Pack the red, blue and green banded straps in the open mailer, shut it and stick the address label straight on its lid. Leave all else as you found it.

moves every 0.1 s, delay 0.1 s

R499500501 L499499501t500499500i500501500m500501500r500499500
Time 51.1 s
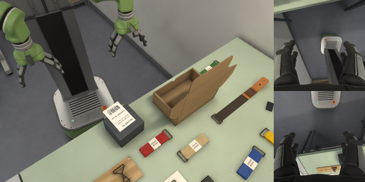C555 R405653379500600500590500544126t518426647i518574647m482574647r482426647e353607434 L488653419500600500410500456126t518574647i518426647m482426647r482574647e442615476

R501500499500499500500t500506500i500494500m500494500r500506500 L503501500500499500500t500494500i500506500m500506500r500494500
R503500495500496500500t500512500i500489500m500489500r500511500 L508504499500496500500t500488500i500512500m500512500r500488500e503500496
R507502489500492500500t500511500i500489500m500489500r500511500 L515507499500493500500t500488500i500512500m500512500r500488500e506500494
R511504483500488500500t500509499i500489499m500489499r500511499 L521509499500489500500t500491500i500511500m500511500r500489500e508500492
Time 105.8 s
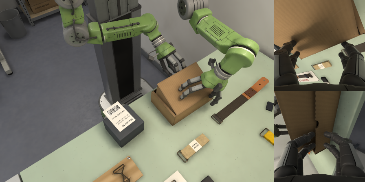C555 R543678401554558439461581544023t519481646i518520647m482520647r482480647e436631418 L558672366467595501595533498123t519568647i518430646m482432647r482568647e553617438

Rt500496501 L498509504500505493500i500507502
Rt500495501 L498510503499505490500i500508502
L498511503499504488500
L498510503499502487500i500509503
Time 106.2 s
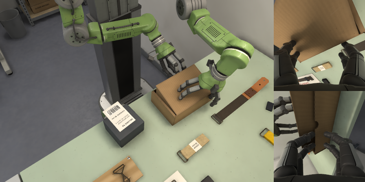C555 R543678402554559439461581544021t519482646i518520647m482520647r482480647e436631418 L557674366477597502597523492123t519568647i518429645m482432647r482568647e549618439

Rt500493502 L498510504499501488500i500509503
Rt499491503 L498507503499500491500t500499500i500509503
R500496501 L499503503499500493500i500509503
R495492505500500500500t499500500 L500493503
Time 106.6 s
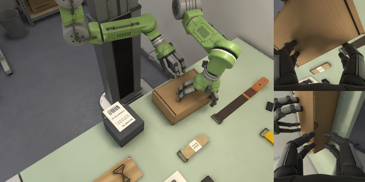C555 R543678402554558439461581544026t519478647i518520647m482520647r482480647e436631418 L557676366488599501599512491120t518569647i518433647m482432647r482568647e547619440

R490486509499501499500t500504499 L504483504500498497500i500506501m500503500r500497500
R485477507497502497500 L513475506500495498500i500506499m500508500r500492500
R480470502495503496500 L523473509501493499500t500501500i500507498m500512500r500488500
R477467492493504495500t500502500 L536477512502489499500t500501500i500508499m500512500r500488500
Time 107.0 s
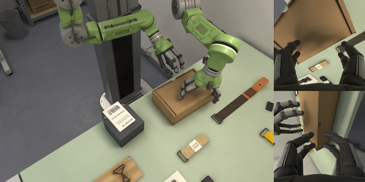C555 R539672403554557438463582543025t518478647i518520647m482520647r482480647e434630415 L559670367492600500599509494112t518568647i518440648m482435647r482565647e547619441

R474468483491505494500t500501500m500499500r500501500 L546484515502486499500i500510499m500512500r500488500
R470475475492505495500t500504498i500494498m500494498r500506498 L553489516502484498500t500494501i500503501m500503501r500496501
R466483472494504497500t500501500i500499500m500499500r500501500 L555491517502484498500t500486502i500511501m500511501r500489501
R461492469497503500500 L555492517502483498500t500493500i500502500m500503500r500497500
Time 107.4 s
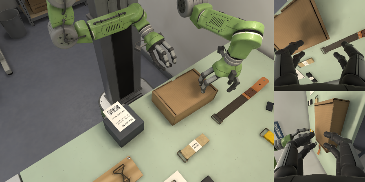C555 R529659397554546429472589536022t518481646i518519646m482519646r482481646e425626409 L577663372493600501599507513102t518567647i518450647m482448647r482551647e554617442

R457500469499502502500 L553492517502483499500t500492499i500502499r500497499
R455504468500501503500 L548492516502485499500t500491498m500499499
R456505470501501504500 L541493514502488498500t500496500i500504500m500505500r500496500
R464504476501501503500 L529495510501491498500t500491500i500513499m500514499r500487499
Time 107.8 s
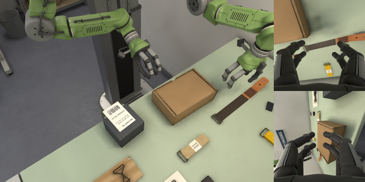C555 R511658383551546427471589535021t518481647i518518646m482518646r482482646e406615412 L600660379493600502593506536086t518555647i518453647m482452647r482547647e563613441

R473503484501501502500 L517496507501495499500t500496500i500499500m500499500r500501500
R479503488501500502500 L510498505500497499500
R483503490501500502500 L505499503m500492500
R488500492
